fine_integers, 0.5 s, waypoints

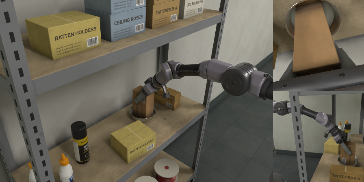R 335 -753 114, 26 -55 -80, 90 43 0, 61. Camera 766 244 785, -32 -80 -50, -93 37 1
33467,-75275,11369,13599,21601,-4588,6127

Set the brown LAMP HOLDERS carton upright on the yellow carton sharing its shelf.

33512,-75238,15201,13597,21598,-4586,5527
